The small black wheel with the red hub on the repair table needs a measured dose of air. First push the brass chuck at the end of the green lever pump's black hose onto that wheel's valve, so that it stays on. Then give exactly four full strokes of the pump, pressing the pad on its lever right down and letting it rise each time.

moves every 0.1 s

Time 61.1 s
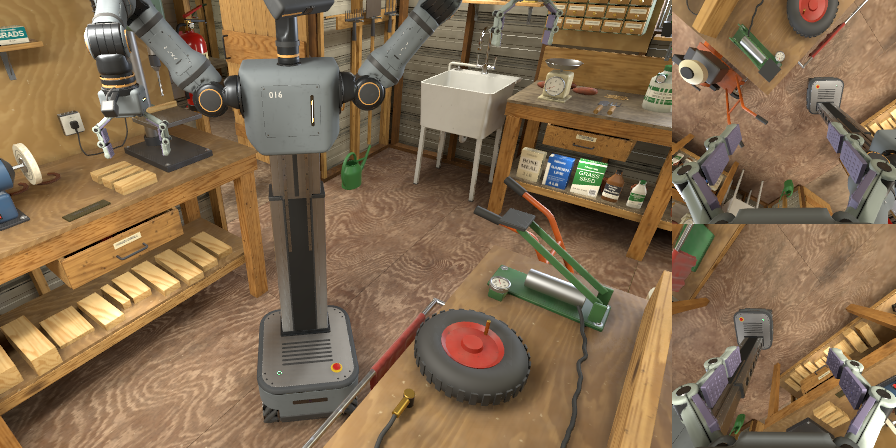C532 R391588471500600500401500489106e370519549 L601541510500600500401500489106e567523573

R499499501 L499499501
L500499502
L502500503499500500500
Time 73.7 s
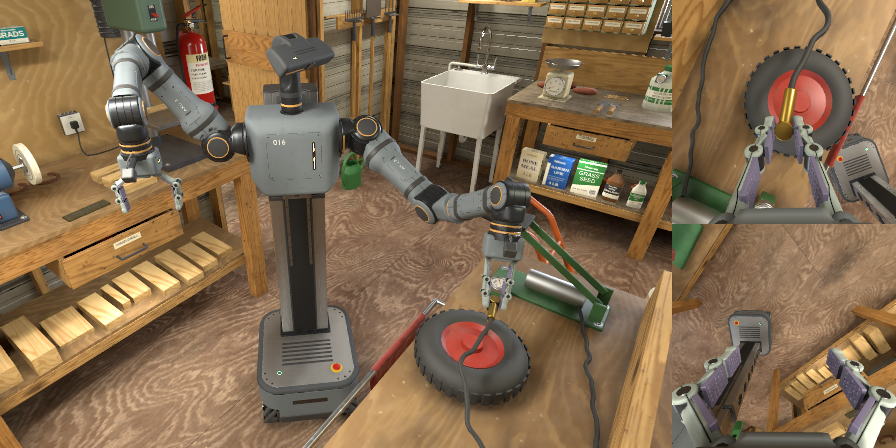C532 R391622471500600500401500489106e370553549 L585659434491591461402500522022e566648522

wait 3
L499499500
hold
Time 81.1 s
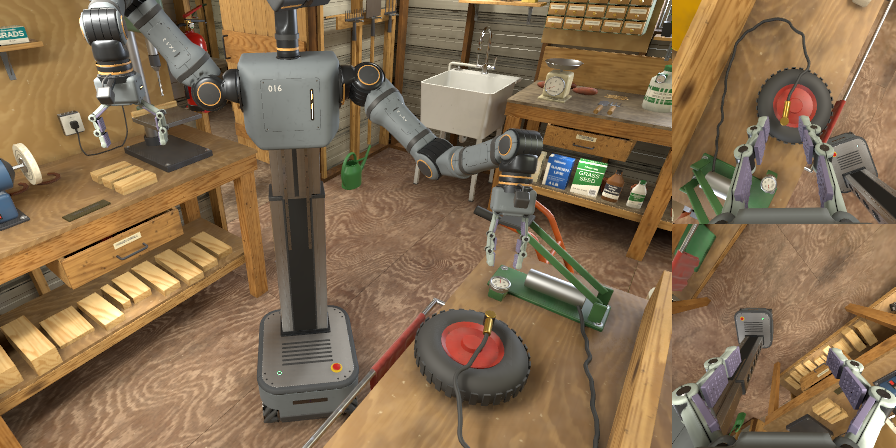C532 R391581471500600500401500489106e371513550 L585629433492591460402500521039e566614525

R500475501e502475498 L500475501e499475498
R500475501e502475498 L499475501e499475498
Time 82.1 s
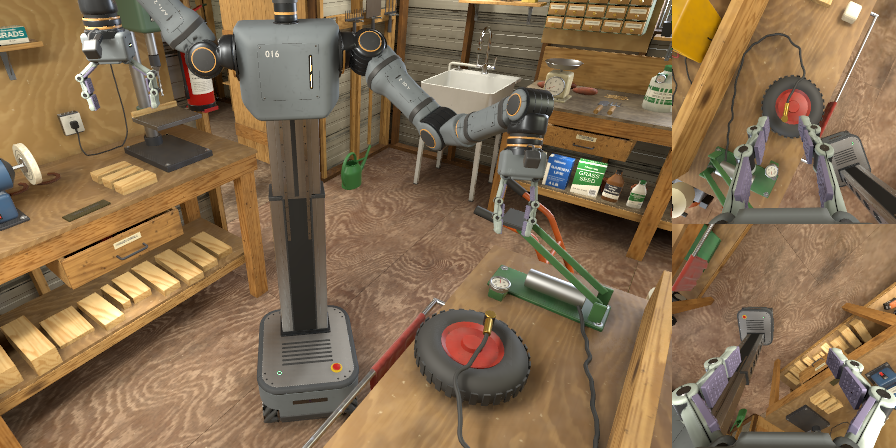C532 R391562471500600500401500489106e370493549 L585611433492591460402500521039e566594525

L500498501
hold
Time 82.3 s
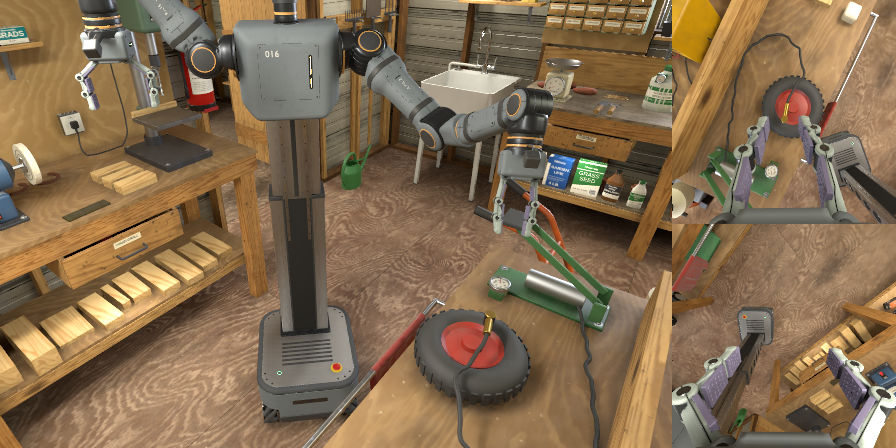C532 R391562471500600500401500489106e370493549 L585611433492591460402500521039e566594525

R499499502
hold
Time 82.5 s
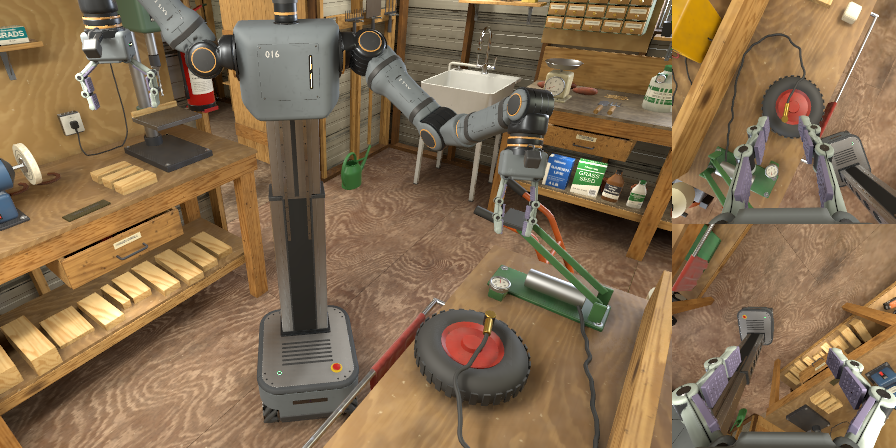C532 R391562471500600500401500489106e370493549 L585611433492591460402500521039e566594525

L500499504500499500500
L504502512502496501500
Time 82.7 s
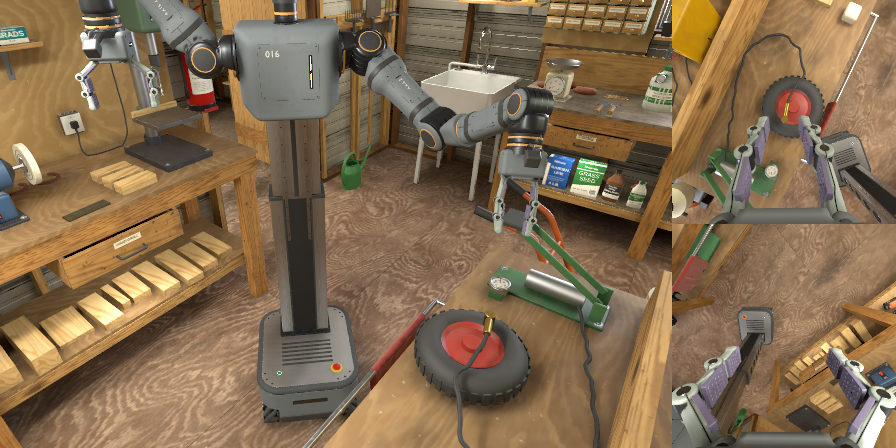C532 R391562471500600500401500489106e370493549 L585610433492591460402500521039e566594526

L510506522505493501460
L516511535508489502500
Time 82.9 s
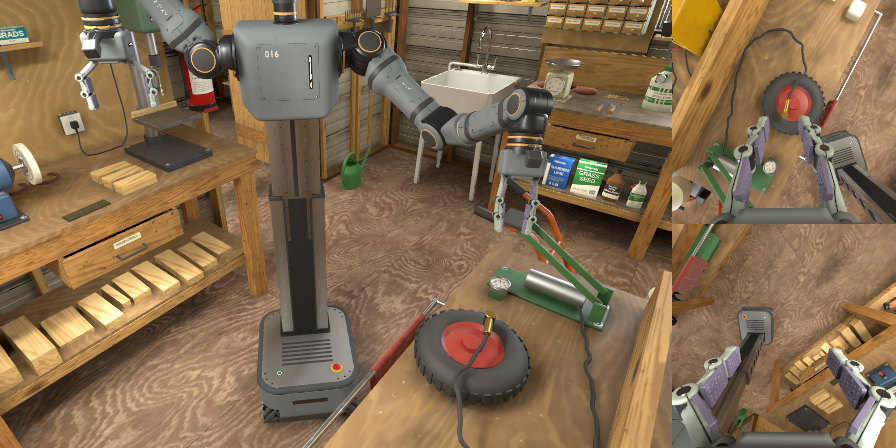C532 R391562471500600500401500489106e370493549 L586612437493592463401499516039e568594528

L521514544510486502500
L523516548511484503500
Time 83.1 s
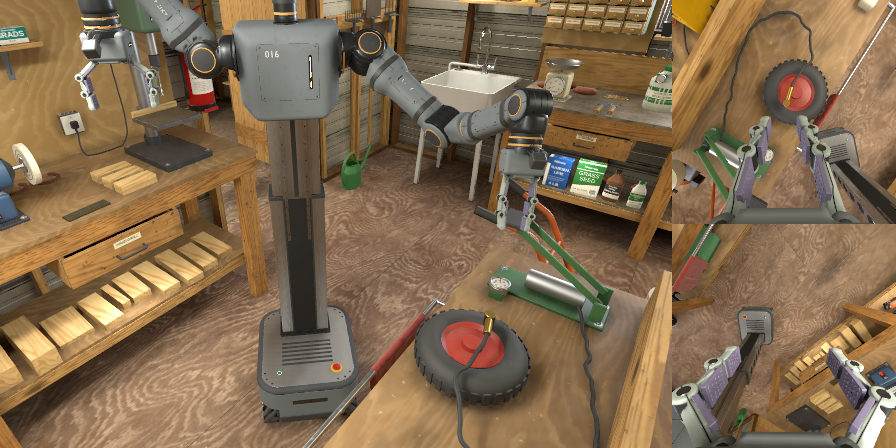C532 R391562471500600500401500489106e370493549 L590614444495594468400497507029e571595534

L523516549511484503500
L522516549512484503500
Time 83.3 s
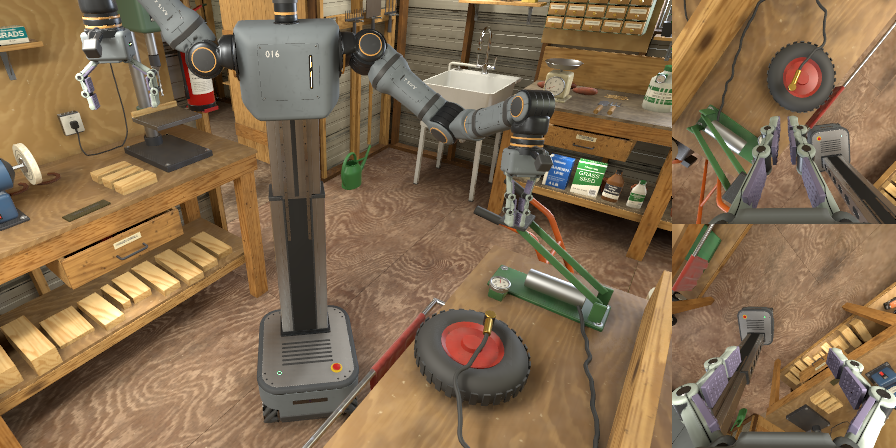C532 R391562471500600500401500489106e370493549 L595618453496596474400495496003e576594540

L522515549512484503500
L522515549512483503500
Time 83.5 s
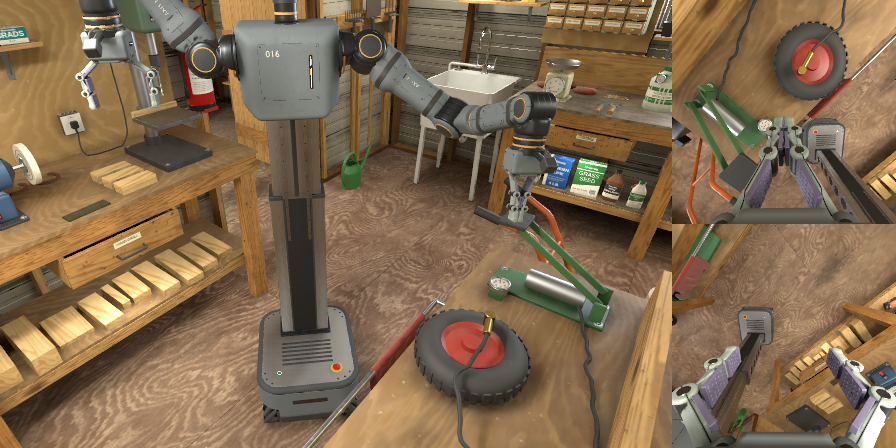C532 R391562471500600500401500489106e370493549 L599621462497598481401494486000e580593547

L522515549512483503500
L522516549512484503500
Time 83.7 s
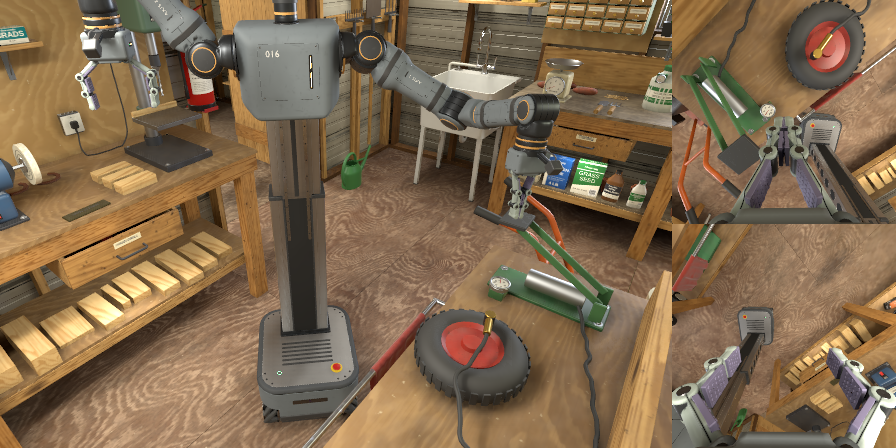C532 R391562471500600500401500489106e370493549 L603624471497599488404494474000e584589554

R499499502 L521515549511484503500
L521515549511484503500
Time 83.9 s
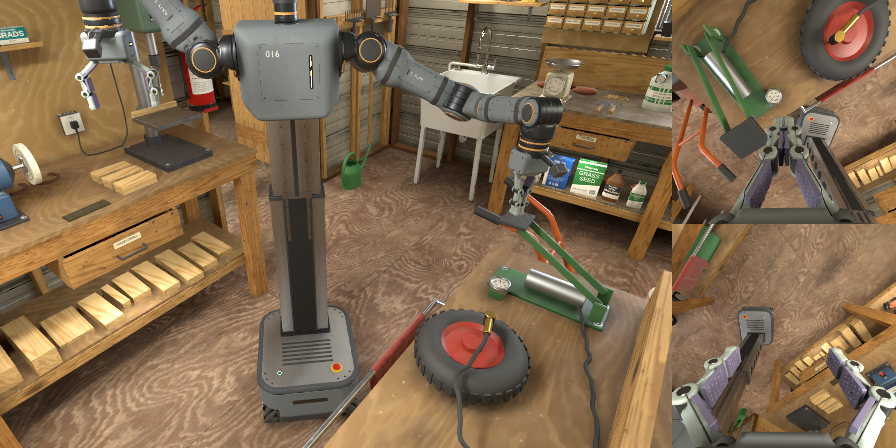C532 R391562471500600500401500489106e370493549 L607628480496600495407494464000e587585560

L521514548511484502500
L518512542510486502500
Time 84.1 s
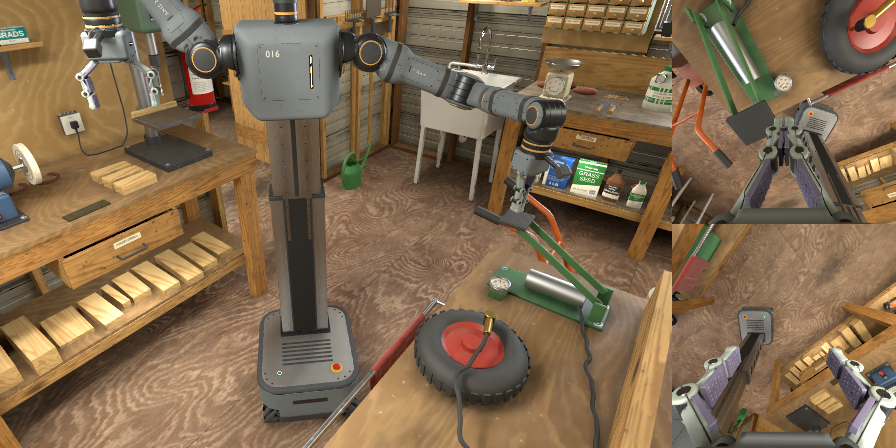C532 R391562471500600500401500489106e370493549 L612631489495600501412496453000e590578566

L514509534508489502500
L510506525506492502500
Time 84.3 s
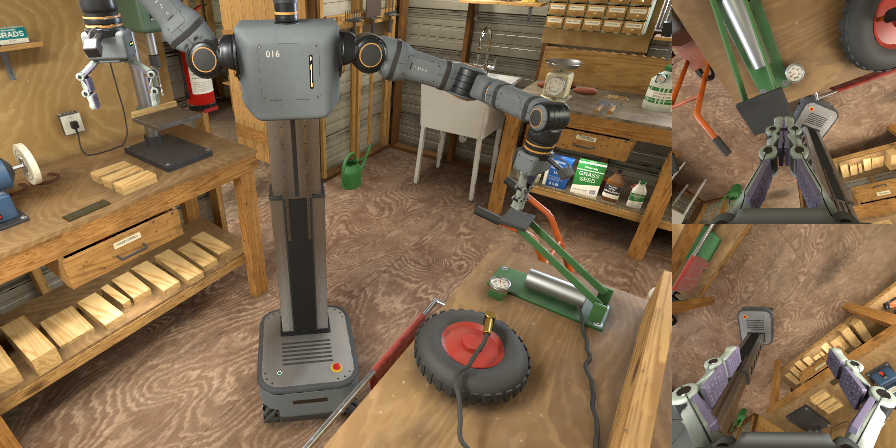C532 R391562471500600500401500489106e370493549 L615633496493600506416498446000e592573569

L506504519505494501500
L504502513503496500500
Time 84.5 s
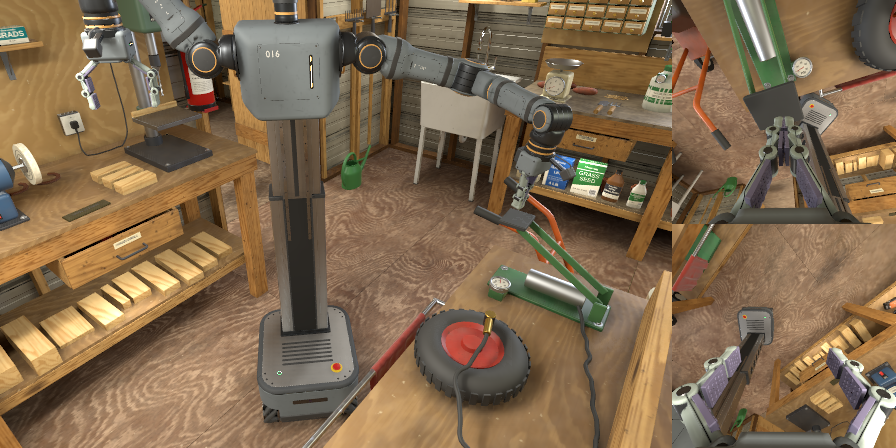C532 R391562471500600500401500489106e370493549 L617634499492599509418499443000e592571570

L502501510502498500500
L500500506501499500500
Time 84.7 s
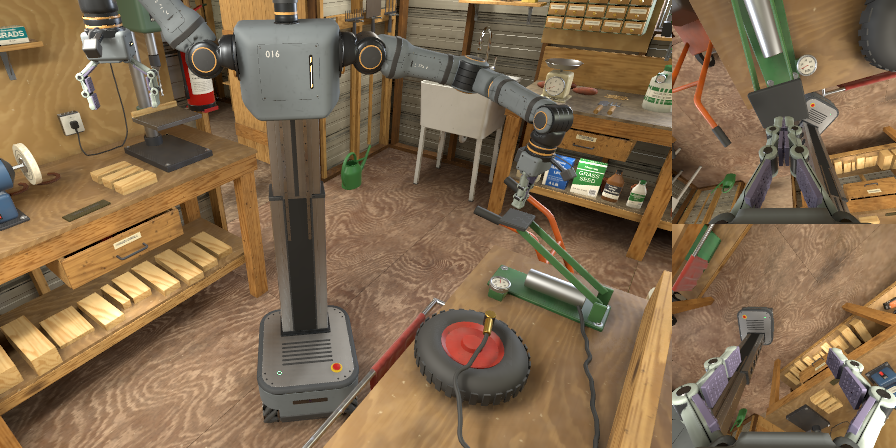C532 R391562471500600500401500489106e370493549 L617635501492599511419499441000e592570570

hold
L499498502
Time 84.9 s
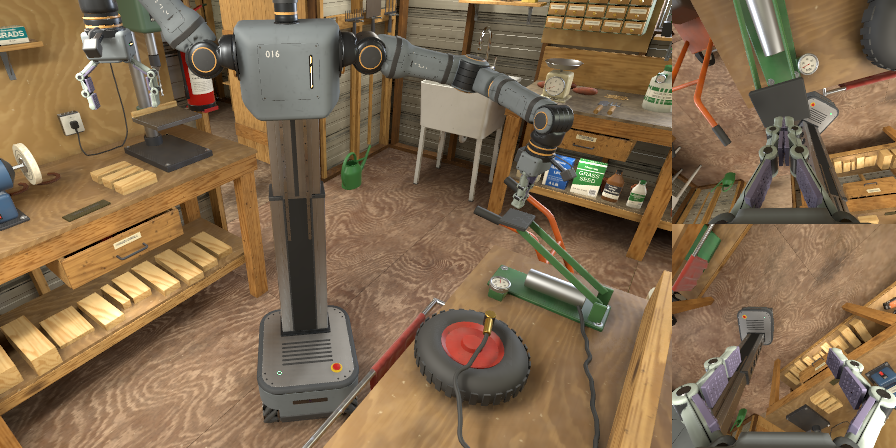C532 R391562471500600500401500489106e370493549 L618635501492599511419500441000e592570570

hold
hold
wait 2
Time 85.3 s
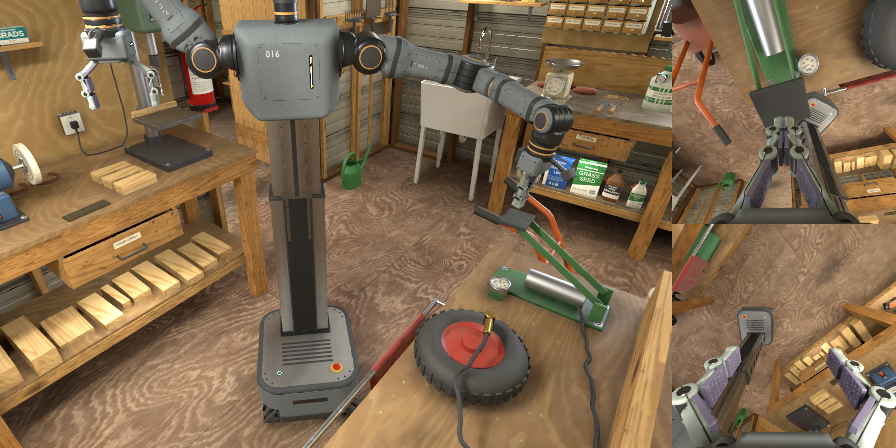C532 R391562471500600500401500489106e370493549 L618635501492599511419500441000e593569570

L497498503
hold
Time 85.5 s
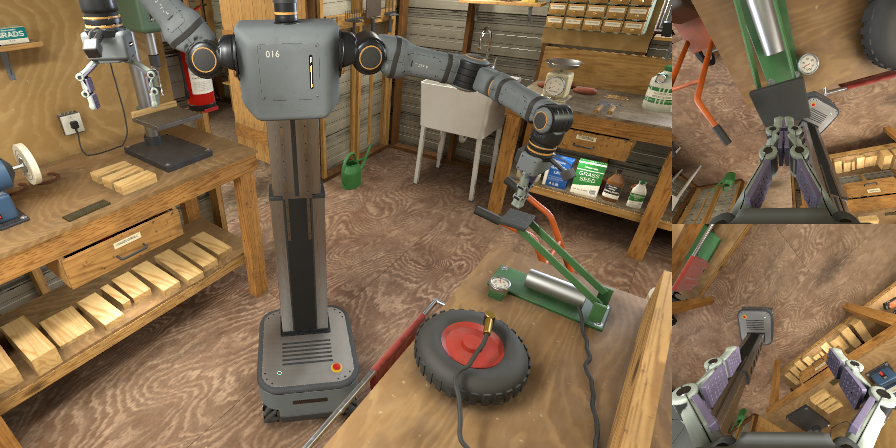C532 R391562471500600500401500489106e370493549 L617635501492599511419500441000e593569571

hold
hold
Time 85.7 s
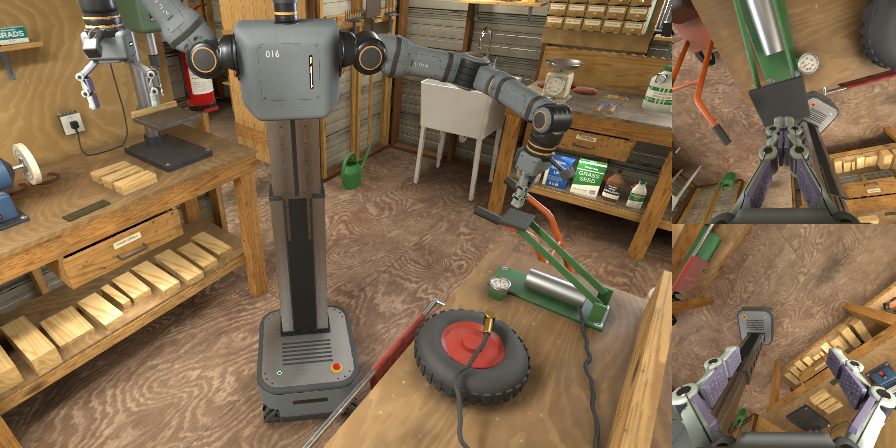C532 R391562471500600500401500489106e370493549 L617635501492599511419500441000e593568571

L500500502
L504509500501500501500
